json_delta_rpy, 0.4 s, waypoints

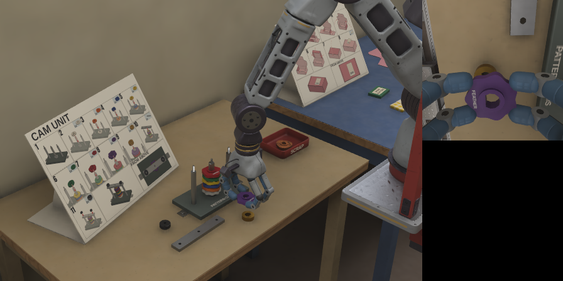R 565 376 830, -1 0 -100, 100 3 -1, 32, tips 19 -25 130, 18 23 130, -18 23 129, -18 -25 130. Base. Camera -291 1374 1746, 61 -62 -49, -71 -70 1

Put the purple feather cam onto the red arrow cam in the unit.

{"arm": {"position": {"x": 85.4, "y": 0.0, "z": 71.0}, "rotation": {"roll": -0.2, "pitch": -0.3, "yaw": -1.5}, "grip": 0.14, "thumb": {"thumb_x": -0.1, "thumb_y": 5.4, "thumb_z": -2.4}, "index": {"index_x": 0.0, "index_y": -9.1, "index_z": -3.9}, "middle": {"middle_x": 0.0, "middle_y": -8.8, "middle_z": -3.3}, "ring": {"ring_x": 0.0, "ring_y": 11.5, "ring_z": -4.8}}}
